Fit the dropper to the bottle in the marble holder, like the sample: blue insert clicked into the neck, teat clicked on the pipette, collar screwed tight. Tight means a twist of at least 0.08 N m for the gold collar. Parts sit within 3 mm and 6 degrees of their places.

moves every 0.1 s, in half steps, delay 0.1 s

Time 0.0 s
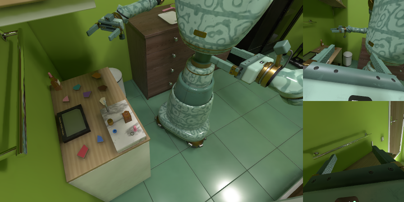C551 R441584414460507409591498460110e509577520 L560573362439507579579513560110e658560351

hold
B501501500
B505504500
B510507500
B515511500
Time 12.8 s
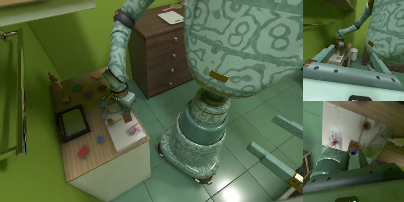C551 R470643353500600500413500550027e472571423 L561573291439507579579513560110e659560280

R500506500
R500510500
hold
hold
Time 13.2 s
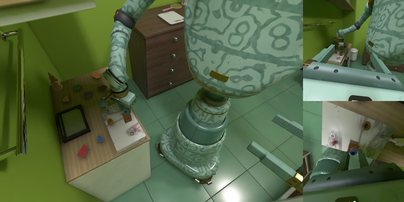C551 R470644353500600500413500550027e472571423 L561573291439507579579513560110e659560280

R500500500
R500500500500502500473
hold
hold
hold
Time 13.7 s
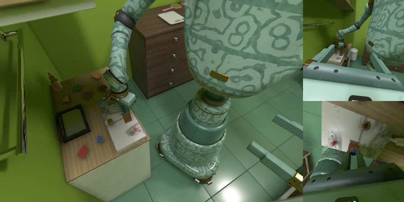C551 R470644353500600500414500551017e472571423 L561573291439507579579513560110e659560280

R500496500
R500492500
R500490500
hold
hold
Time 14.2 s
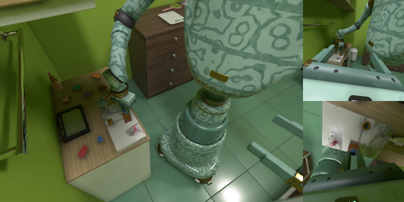C551 R470643353500600500414500551017e472571423 L561573291439507579579513560110e659560280

hold
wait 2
R500504500
R500508500
hold
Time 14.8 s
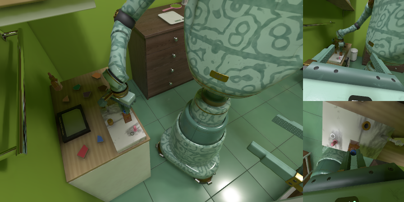C551 R470644353500600500414500551017e472571423 L561573291439507579579513560110e659560280

R501502503500500500517
hold
hold
R500500500
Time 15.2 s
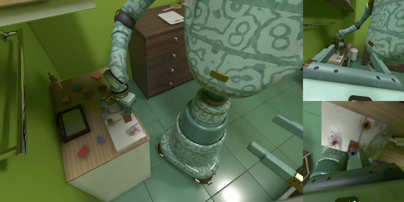C551 R470644353500600500414500551034e472571423 L561573291439507579579513560110e659560280

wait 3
R507462493
R516432484498500503496
R525452473487502508500
R535500463476504515500
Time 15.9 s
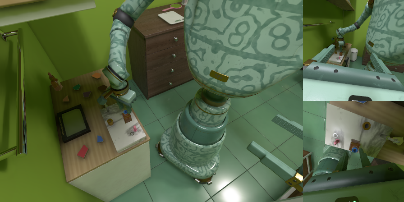C551 R472636351499600499414500551030e471570423 L561573291439507579579513560110e659560280

R542538456472506517500
R543554454472506517500
R535550463478504514500
R524534475484502509500
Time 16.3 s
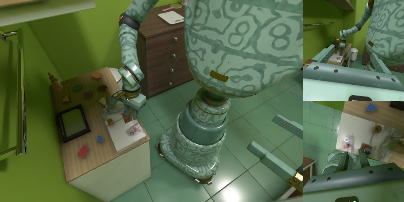C551 R480644342487597480416500554030e480577424 L561573291439507579579513560110e659560280

R513516487492502504500
R505506496496500502500
hold
hold
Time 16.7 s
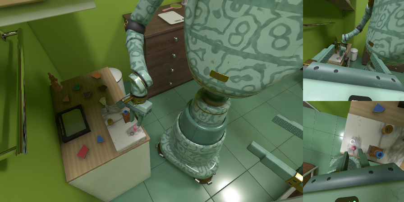C551 R482647340484596476416500555030e482579423 L561573291439507579579513560110e659560280

hold
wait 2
R494524494
R490548486
R490550486
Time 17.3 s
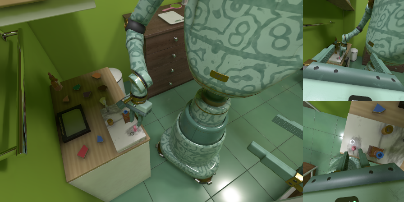C551 R481649339484596476416500555030e482579423 L561573291439507579579513560110e659560280

R492536490
R498520496
hold
hold
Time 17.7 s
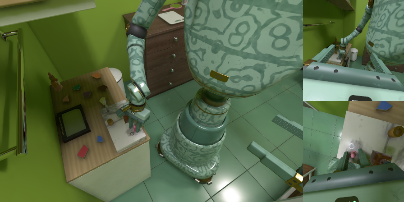C551 R480657337484596476416500555030e484581419 L561573291439507579579513560110e659560280

R499498502500500500479
hold
hold
R500500500500500500497
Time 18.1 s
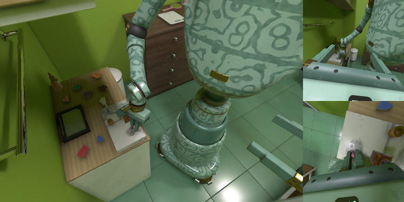C551 R480657337484596475416500555011e484581419 L561573291439507579579513560110e659560280

hold
hold
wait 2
R495464504
R487432508500502500500
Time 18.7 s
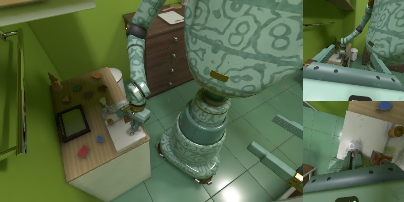C551 R480657337484596476416500554009e483581420 L561573291439507579579513560110e659560280

R473428518500508500500
R461442526500516500500
R444454537500524500500
R433462546500530500500
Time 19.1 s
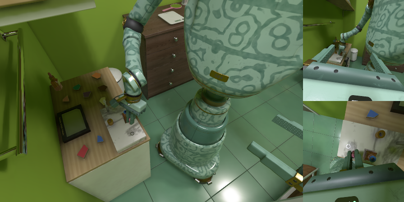C551 R475644340483596476419500559009e480577424 L561573291439507579579513560110e659560280

R423466554502534501500
R417468555502534501500
R416468557500532500500
R416468557500532500500
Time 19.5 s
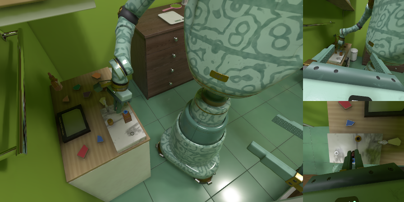C551 R457636352477596482437500578009e473567434 L561573291439507579579513560110e659560280

R423468554500532500500
R433474546502530501500
R453492534502520501500
R473510518
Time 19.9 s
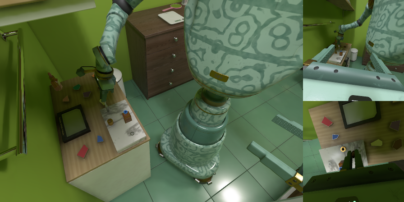C551 R443630362474596486454500589009e469560438 L561573291439507579579513560110e659560280

R490512508500502500500
hold
hold
hold
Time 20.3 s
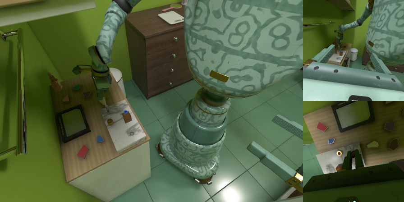C551 R440632364474596488457500590011e469559439 L561573291439507579579513560110e659560280

R500500500500500500497
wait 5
R512504503
R522508507
R517508507
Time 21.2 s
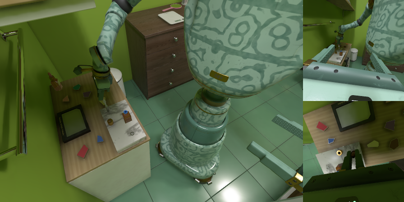C551 R441633364474596488457500590011e469560439 L561573291439507579579513560110e659560280

R507506504500500500490
R500508500
R500510500
R500510500
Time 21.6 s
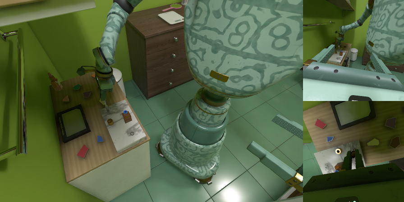C551 R443634365474596488457500590011e470560440 L561573291439507579579513560110e659560280

R502512501
R500514500
R500516500
R500516500
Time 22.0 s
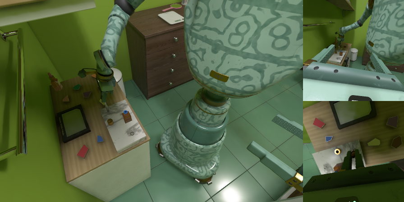C551 R443637365474596488457500590011e471562439 L561573291439507579579513560110e659560280

R503520502
R504526505
R504532505
hold
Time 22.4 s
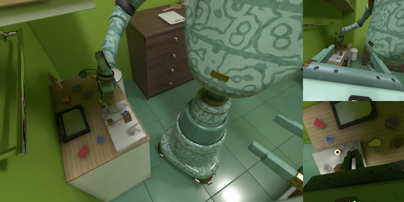C551 R443638365472595487457500590011e472563439 L562573291439507579579513560110e659560280

R504532505
hold
hold
R501516506
R499496504
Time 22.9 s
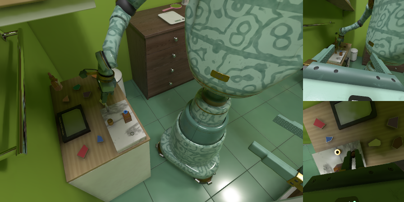C551 R443638365472595487457500590011e472563439 L562573291439507579579513560110e659560280

R497464501
R498430499
R503406499
R509402497
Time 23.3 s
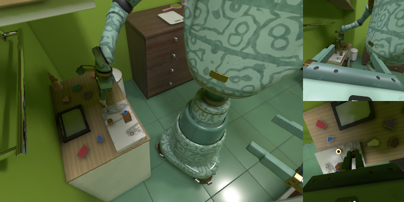C551 R443631365474596487457500590011e469558440 L561573291439507579579512560110e659560280

R526418486500492500500
R546440475500484500500
R568476464500476500500
R579506457501470498500
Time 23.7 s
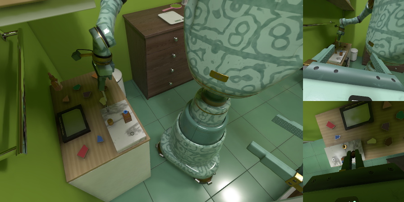C551 R448614362474596486452500588011e465550442 L561573291439507579579513560110e659560280

R578522456500470500500
R567524461500476500500
R549520473498482499500
R533514483498488499500
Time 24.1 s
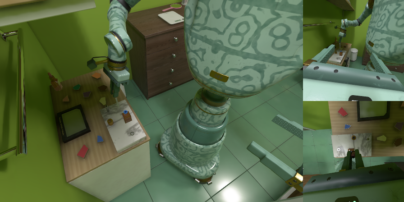C551 R463617354477596482436499577011e468561436 L561573291439507579579513560110e659560280

R517506492
R507502497500498500500
hold
hold
